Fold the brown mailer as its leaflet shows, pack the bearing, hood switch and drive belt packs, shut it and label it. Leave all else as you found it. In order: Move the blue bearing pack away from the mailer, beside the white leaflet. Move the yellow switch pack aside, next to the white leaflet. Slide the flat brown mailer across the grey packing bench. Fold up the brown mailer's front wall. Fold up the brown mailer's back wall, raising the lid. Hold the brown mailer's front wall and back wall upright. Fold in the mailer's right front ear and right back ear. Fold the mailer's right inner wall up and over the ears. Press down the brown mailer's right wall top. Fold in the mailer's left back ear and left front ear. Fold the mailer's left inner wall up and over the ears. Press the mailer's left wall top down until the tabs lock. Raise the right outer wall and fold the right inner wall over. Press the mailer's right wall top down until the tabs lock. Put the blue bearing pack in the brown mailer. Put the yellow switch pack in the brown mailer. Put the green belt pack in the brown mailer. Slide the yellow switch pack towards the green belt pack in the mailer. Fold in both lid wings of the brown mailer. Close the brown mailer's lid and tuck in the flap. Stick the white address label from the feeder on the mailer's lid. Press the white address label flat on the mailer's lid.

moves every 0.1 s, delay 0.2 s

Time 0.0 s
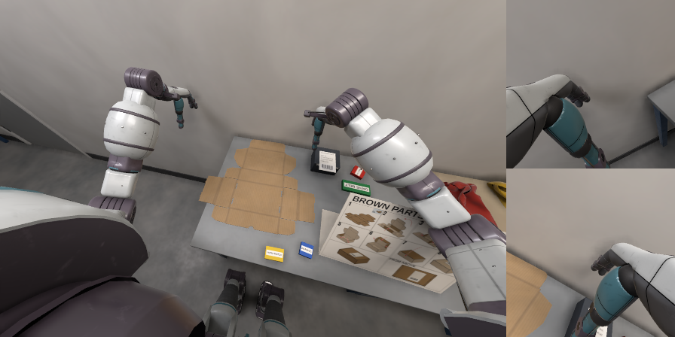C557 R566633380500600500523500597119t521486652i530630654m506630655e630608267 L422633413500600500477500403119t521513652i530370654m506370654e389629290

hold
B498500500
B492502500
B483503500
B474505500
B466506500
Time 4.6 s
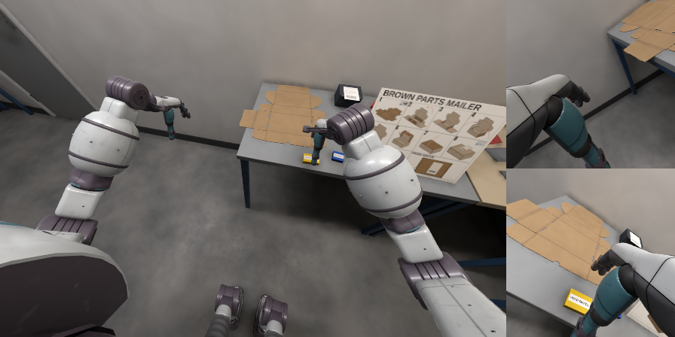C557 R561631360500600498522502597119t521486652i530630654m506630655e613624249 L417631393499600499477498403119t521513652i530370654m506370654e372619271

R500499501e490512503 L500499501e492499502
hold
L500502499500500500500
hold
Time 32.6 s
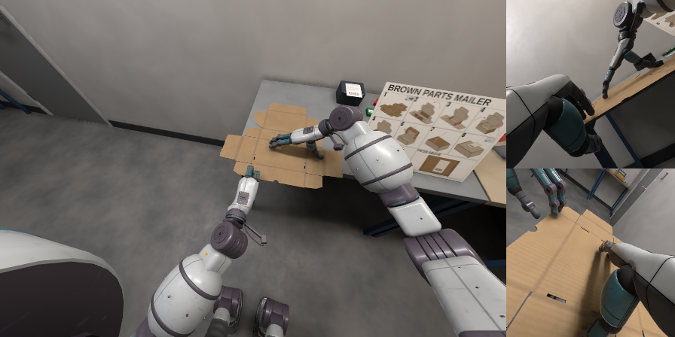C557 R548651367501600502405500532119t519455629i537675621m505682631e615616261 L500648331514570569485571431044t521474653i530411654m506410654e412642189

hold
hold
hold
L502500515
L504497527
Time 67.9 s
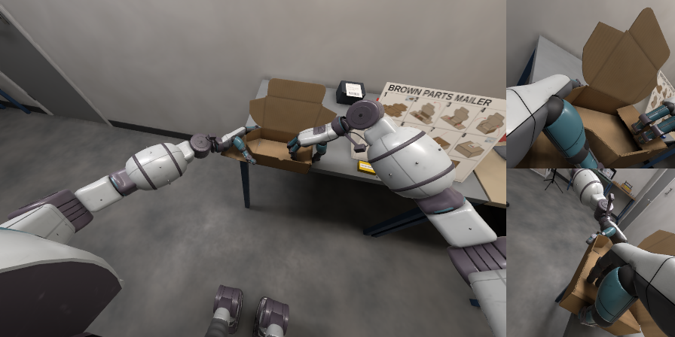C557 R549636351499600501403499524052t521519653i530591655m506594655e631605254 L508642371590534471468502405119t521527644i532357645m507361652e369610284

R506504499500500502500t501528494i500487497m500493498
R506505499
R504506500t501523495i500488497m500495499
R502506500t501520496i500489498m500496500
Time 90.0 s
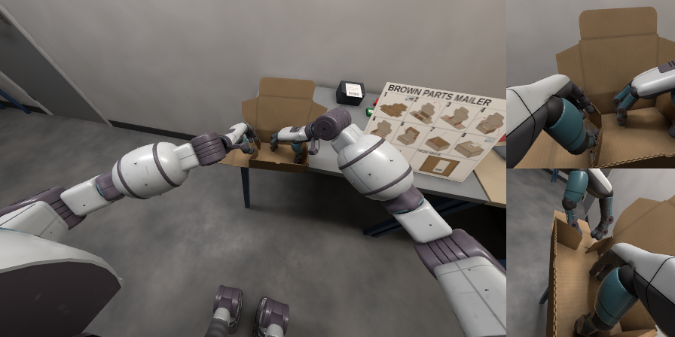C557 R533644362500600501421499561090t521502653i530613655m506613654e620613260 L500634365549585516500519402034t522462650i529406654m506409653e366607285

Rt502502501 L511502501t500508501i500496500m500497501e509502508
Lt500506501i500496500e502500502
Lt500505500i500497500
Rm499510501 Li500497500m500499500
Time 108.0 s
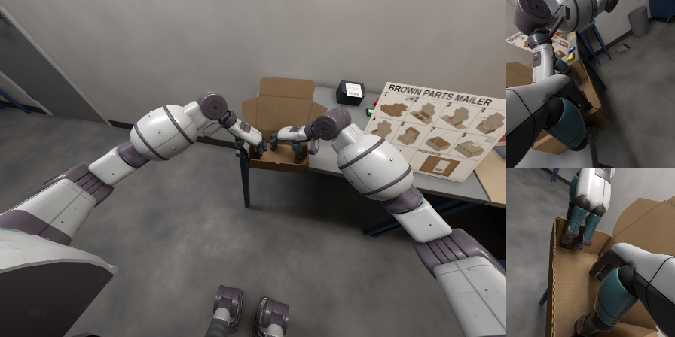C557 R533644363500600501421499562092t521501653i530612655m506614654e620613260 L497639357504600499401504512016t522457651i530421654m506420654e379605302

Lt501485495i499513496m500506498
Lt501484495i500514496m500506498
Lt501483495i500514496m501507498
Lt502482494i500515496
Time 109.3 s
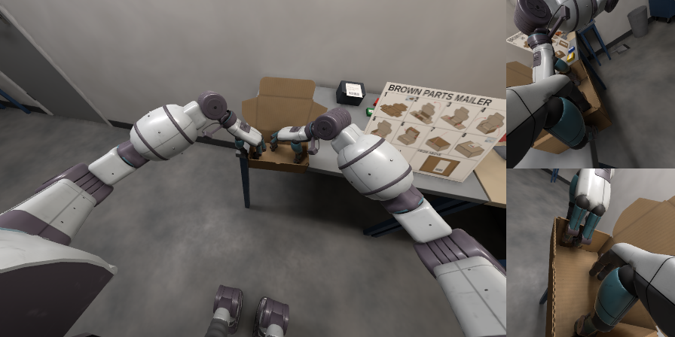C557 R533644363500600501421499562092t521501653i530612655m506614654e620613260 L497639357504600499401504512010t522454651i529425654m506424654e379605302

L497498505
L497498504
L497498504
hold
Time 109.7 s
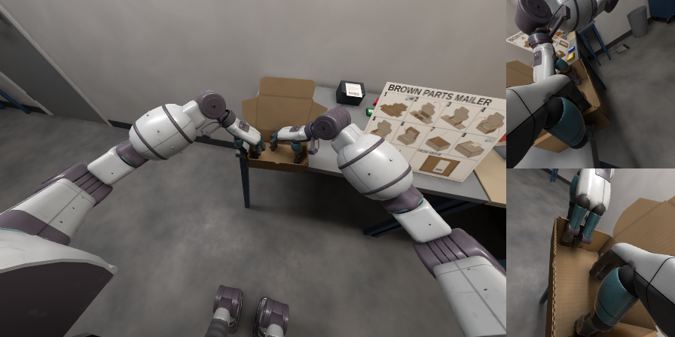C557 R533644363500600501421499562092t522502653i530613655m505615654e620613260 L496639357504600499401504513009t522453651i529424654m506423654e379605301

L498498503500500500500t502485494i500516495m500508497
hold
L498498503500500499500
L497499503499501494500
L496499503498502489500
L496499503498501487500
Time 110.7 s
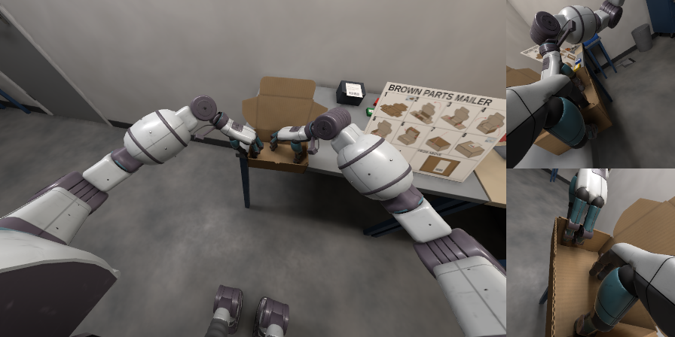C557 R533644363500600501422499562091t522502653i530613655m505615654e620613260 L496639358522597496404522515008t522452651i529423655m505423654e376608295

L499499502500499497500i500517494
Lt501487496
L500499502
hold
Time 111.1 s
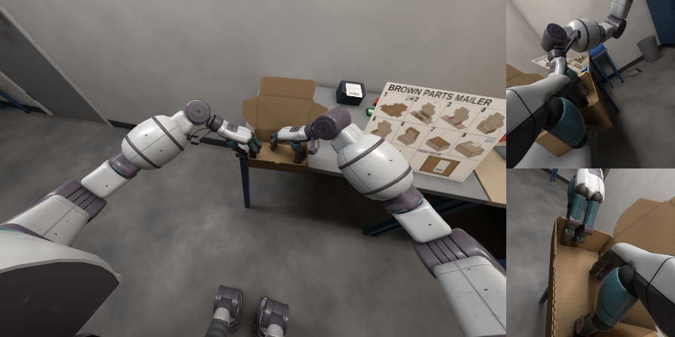C557 R533644363500600501422499562091t522502653i530613655m505615654e620613260 L495639358532595495407533514008t523451650i530423655m505422655e375610291

hold
Lt500493497i500509497m500504498
Lt500500499i500499500m500499500
Lt500501500
hold
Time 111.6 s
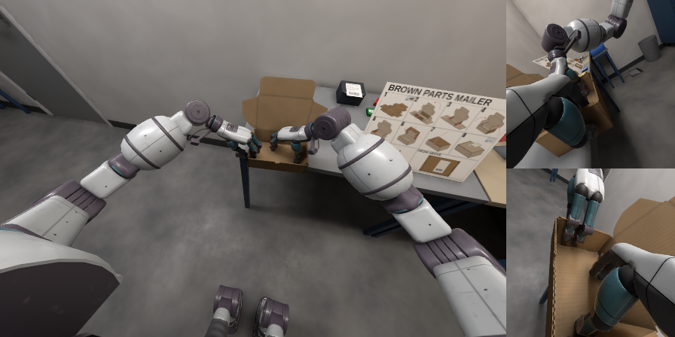C557 R533644363500600501422499562091t522502653i530613655m505615654e620613260 L496639358532594495407533514009t523452651i530423655m505423655e375610291

Lt499500500i500501499m500500499
Lt500501500i500500499
Lt500502499i500499499m500498499
Lt500502500
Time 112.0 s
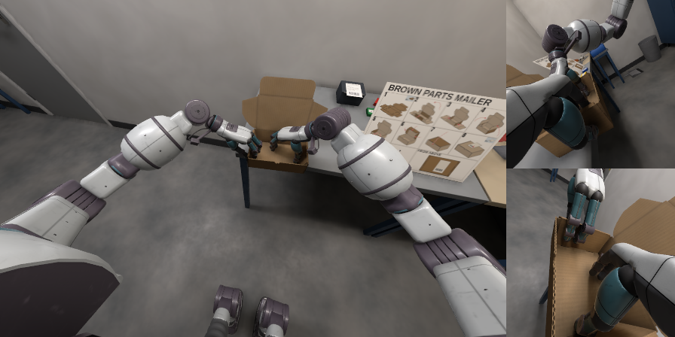C557 R533644363500600501422499562091t522502653i530613654m505615654e620613260 L496639358533594495407533514014t523454651i530420655m505419655e375610291

hold
hold
L501501502500500503500
L503500502500500507500
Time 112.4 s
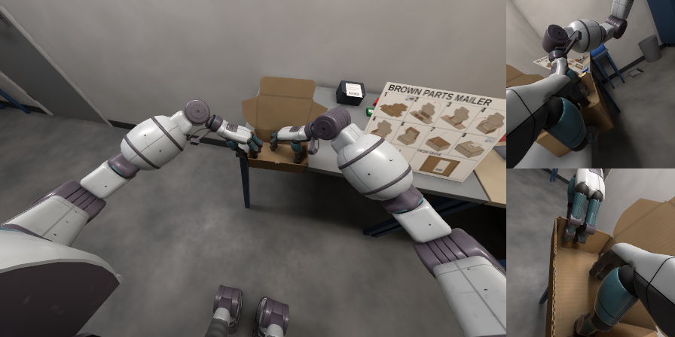C557 R533644363500600501422499562091t522502653i530613655m505615654e620613260 L496639358533594495407533514019t522456651i530417655m505417655e375610291

L505502503501500510500i499502500m500501500
L506506504501500510500m500502500
L506508505501500508500i499503500
L505509505501501505500
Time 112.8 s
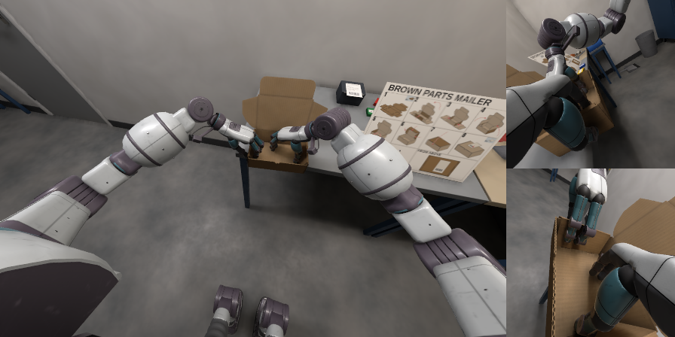C557 R533644363500600501422499562091t522502653i530613654m505615654e620613260 L496639358524597496404525514019t522457651i530417655m505417654e376609295

L503508504500500503500i500502500
Lt500497499
L501503502500500500500i501501500
hold
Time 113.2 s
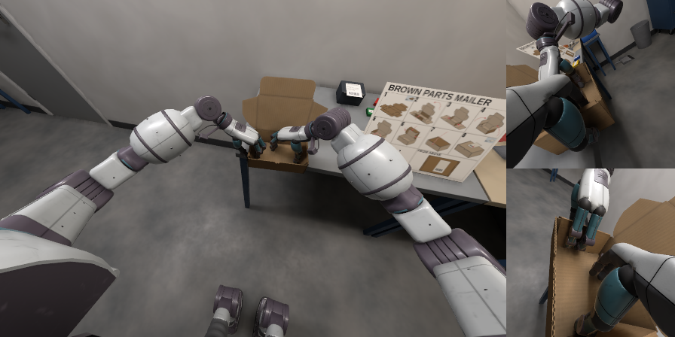C557 R533644363500600501422499562091t522502653i530613654m505615654e620613260 L498642360516599497402516515020t523459651i529419655m505418654e379608298

Lt500496499i501501499
Lt499506502i500502499m501504500
L500502502t499507502m501505500
L499502502t499501501i499503500m500501500
L498501502t501489497i499508498m500502498
L497501502t502479494i499513496m500505497
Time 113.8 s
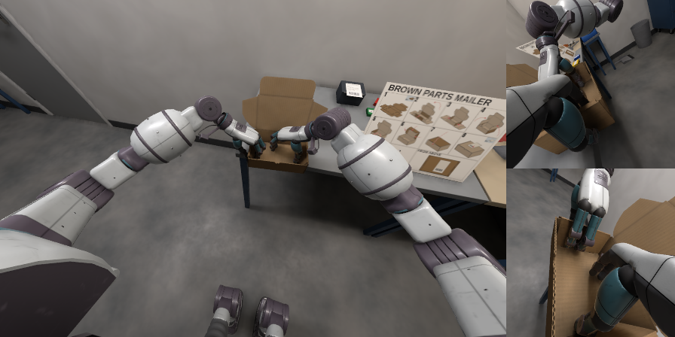C557 R533644363500600501422499562091t522502653i530613654m505615654e620613260 L498642360516599497402516515022t522462653i530420654m506421655e379608298

L497501502t502481493i500514495m500506497
L498501502t501484495i500513496m500506499
L498500502i500513496m500505499
hold
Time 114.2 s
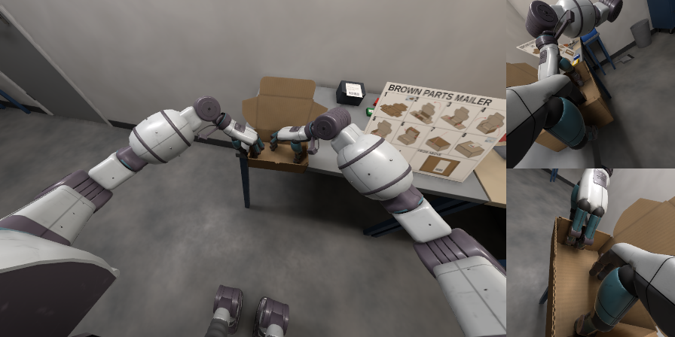C557 R533644363500600501422499562092t522502653i530613654m505615654e620613260 L496642360516599497402516515008t522453651i529425653m506424653e378608298

L498500502t501486495i500514495m501506498
hold
Li499515495m500507498
hold
hold
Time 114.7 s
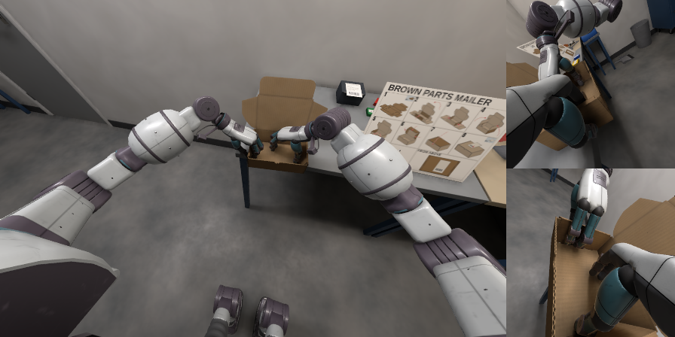C557 R533644363500600501422499562091t522502653i530613654m505615654e620613260 L496642360516599497402516515006t522451651i530426654m506425653e378608298

hold
R502508498
R502499498
R501483499e505491505 L500500501
R499467501499498500500 L502500500
R495461505500496500500t499498500 L503499499
R490466510500493500500
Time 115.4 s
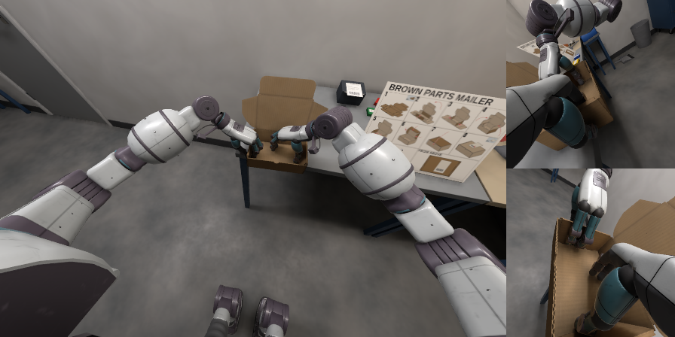C557 R533641361500600500421500562089t522504653i530613655m505613655e621612260 L496642360516599497402516515005t522452651i529427654m506426653e377607297

R485470515499491500500 L500500504500502500500
R482475516499491500500 L500500508500504500500t502483494m501507497
R477483515500492500500 L500500509500504500500
R472491514500494500500 L500501508500504500500
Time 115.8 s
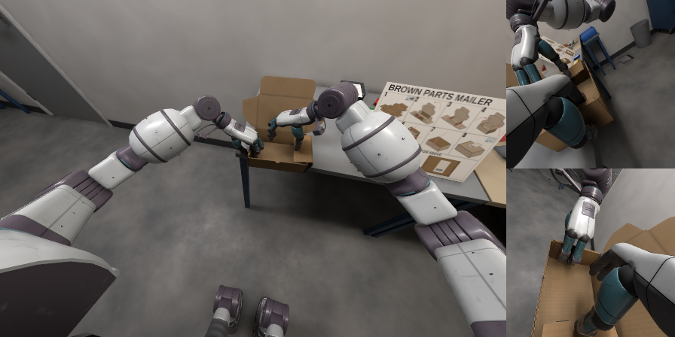C557 R529626366500600500416500554090t521503653i530613655m506613655e619605270 L496642360516599497403516516005t522452651i529427653m506426653e378608298

R467499511 L500501508500505500500
R466504509 L500500508500504500500
R478505504 L500501505500502500500
R493502501 L499502502500501500500
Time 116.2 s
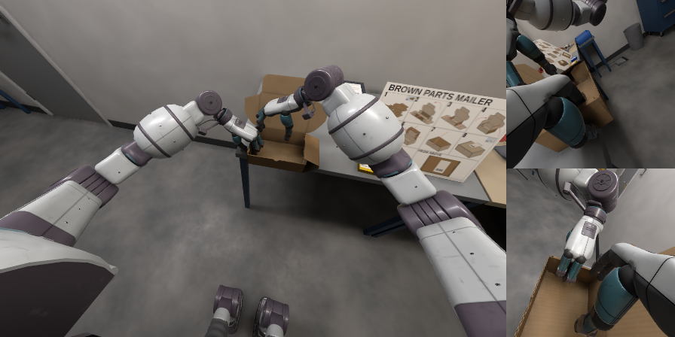C557 R518621372500600500412500547090t521502653i530613655m506613655e610603281 L496642364516599496404516522005t522452651i529427653m506427653e382607301

L500502500
hold
hold
hold
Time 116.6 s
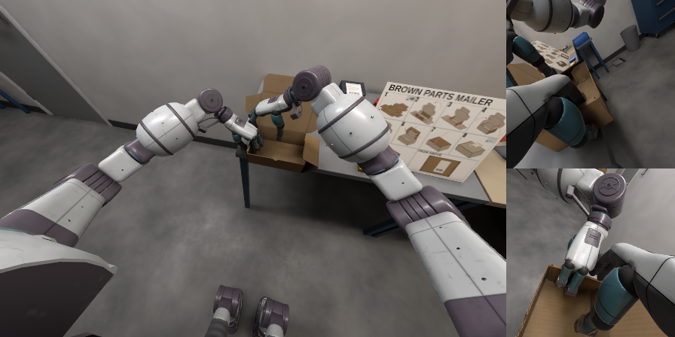C557 R512622373500600500412500547090t521502653i530613655m506613655e606604284 L496642366516599496404516524005t522452651i529427653m506427653e383607302

hold
hold
R502509501 Lt501486495i500512496
R504516502 Lt501487496m500506498
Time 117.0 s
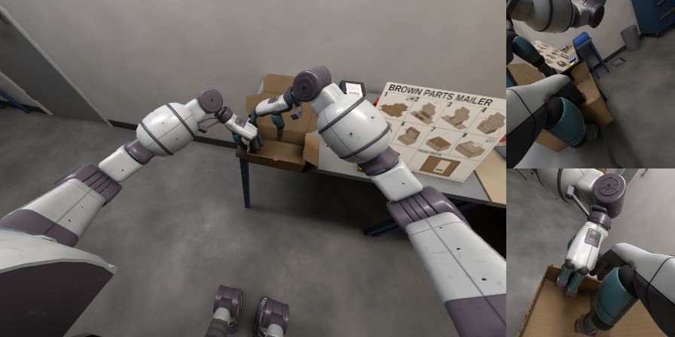C557 R512622373500600500412500547090t521502653i530613655m506613655e606604283 L496642365516599496404516524005t522452651i529427653m506427653e383607302

R504518501 Lt501488496i500511497m500505498
R503515501 L500502500t501488496i500510497
R503518500 L500503500t501488496
R504522500499501498500 Lt501489497i500509497
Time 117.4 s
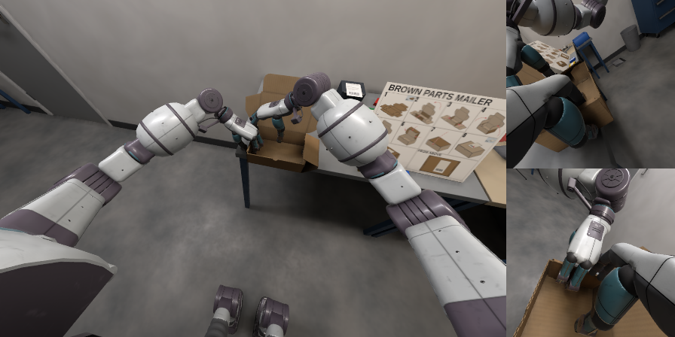C557 R513627373499600501412499547091t521502653i530614654m506613655e606605282 L496642366516599496404516524005t522453651i529427654m506427653e383607303

R503522501 L500504500
hold
Ri499492502
Ri499490502
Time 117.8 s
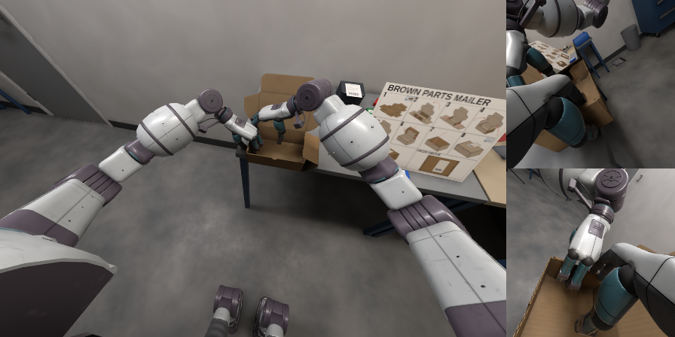C557 R513628374495600503412494547093t521502653i531619653m506613655e607608280 L496642366516599496404516524006t521453652i529428654m506427653e383607303

Ri498488503
Ri498487503
Ri498486503 Lt502485495i500510497
R504519501i498486502 L501505501t502483493i500512495m500506497
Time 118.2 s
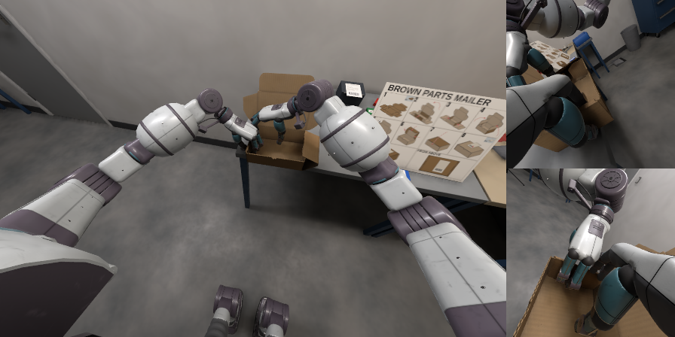C557 R513628374494600504412493546094t521502653i531619654m506613655e607608279 L496642366516599496404516524006t521454652i529428654m506427653e383607303

R505520501i498486501 L500506501t503482493
R505522501i499486501 L500506500t502482493i500514495m500508497
R506523502i499485501 L500507500
R507524502i499484501 L500508499
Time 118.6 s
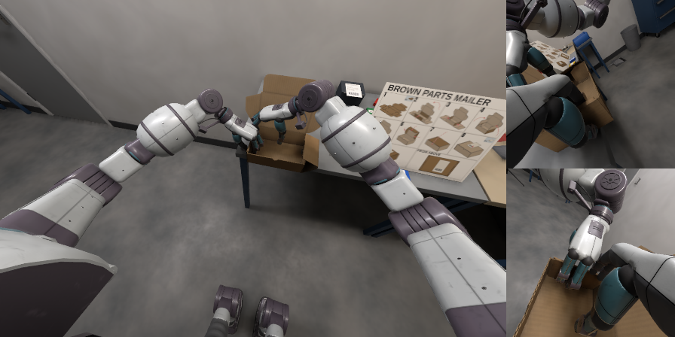C557 R514628374493600504412492546092t521502653i530617654m506613655e608608279 L496643366516599496404516524005t521452651i530427654m505427653e383608303

R507526502i498483501
R506526502i498481501 L500509499
R506527502i497479502
Ri497477502
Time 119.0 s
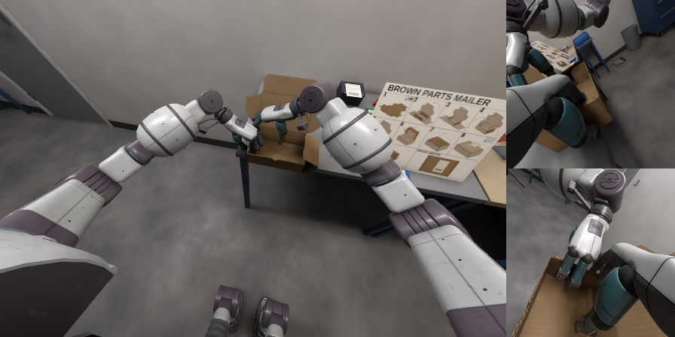C557 R515629374492600505412491546094t521502653i531620654m506613655e608609278 L496643366516599497404516524005t521452651i530428654m505427653e383608303

Ri497476502 L500509500
Ri497474502 Lt504482494
Ri497473502
R505526502494502491500i497472502
R507529502496502495500i497471501
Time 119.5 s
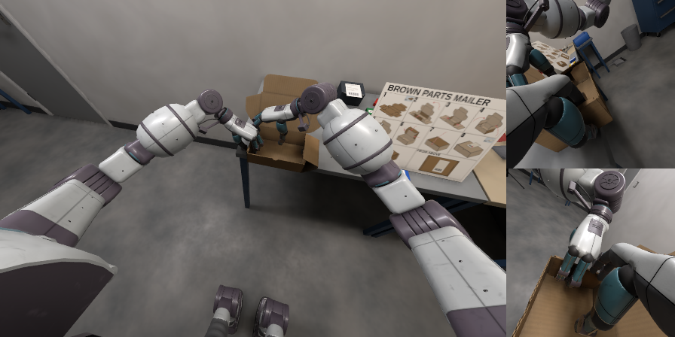C557 R515629374491599505412490545094t521502653i531620653m506613655e609609277 L496643366516599497404517524005t521452651i530428654m505427653e383608303

R508532502497502500500i497470501
R508534502497502503500i497469501
R507535502497501504500i497468501
R506535502498501504500i497467500
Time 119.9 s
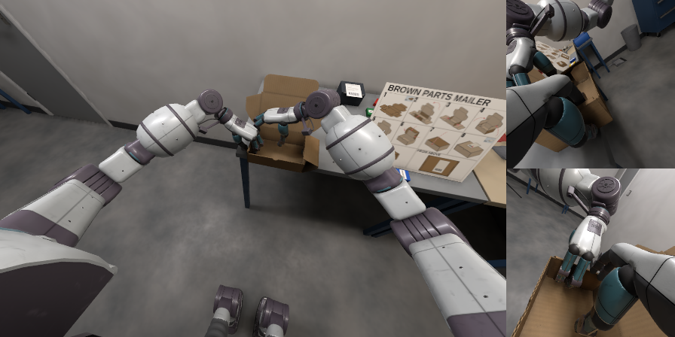C557 R515630374481598507413480545093t521502653i530619654m506613655e610612274 L496643366516599497404517524005t521452651i530428654m505427653e383608303

R504535502498502503500i497465500
R503532502497502499500i497464500 L500509500
R503530502495502496500i497462500
Ri497461499
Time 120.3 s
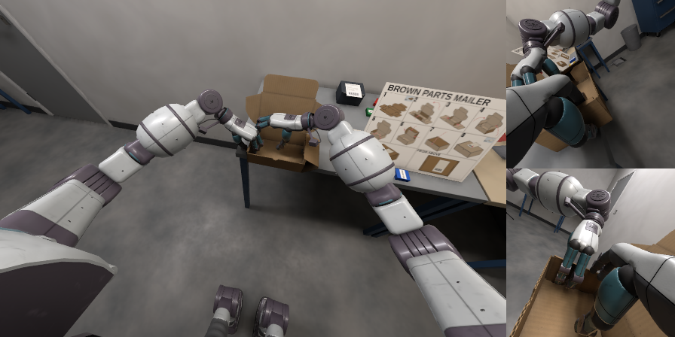C557 R515634374462592512419461543094t521502653i531620654m506613655e609619265 L496643366516599497404516524004t521452651i530428654m505427653e383608303

Ri497459499
Ri497458498 Lt505484494m501509496
Ri497457498
R501524503i497456498
R499517502i497456497
R496509502i497456497
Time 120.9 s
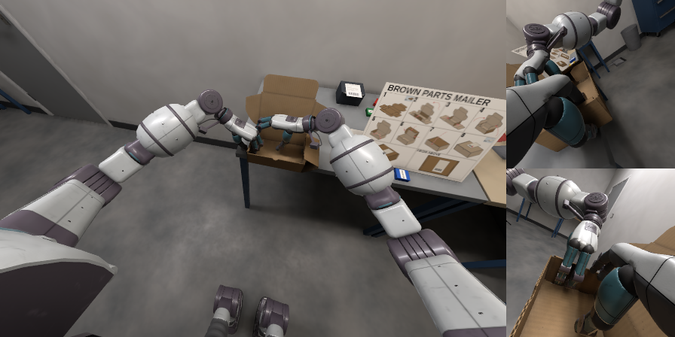C557 R515634374459590512420458543094t521502653i531620654m506613655e608621263 L496643366516599497404516524004t521451651i530428654m505427653e383608303

R495501502495501491500 L500508499
R497496501
R501497499i499467496m500503500
R503499499i500495499
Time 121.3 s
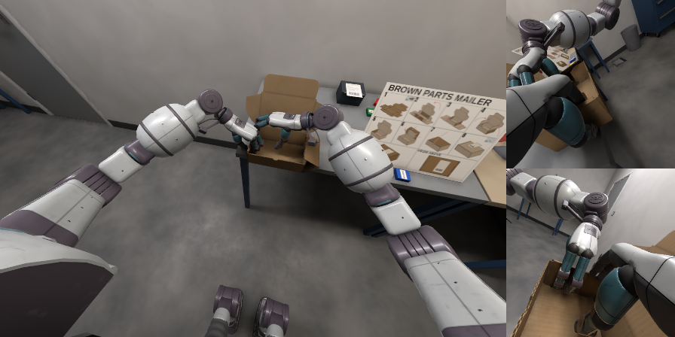C557 R513632374462592511419461544087t521502653i528609655m506611655e608620264 L496643366516599496404517524003t521451651i530428654m505427653e383608303

R501497500i501524503
Ri502529503e503494504 L500508499
Ri502524501
hold
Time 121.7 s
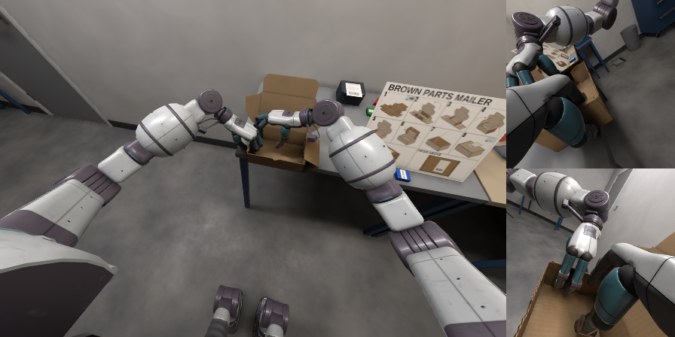C557 R514630373466594508418466546079t521502653i528589654m506614655e609618266 L496643365516599496404516524004t522452651i530428654m505428653e383607302

R500502501
hold
R500502502
R500503502
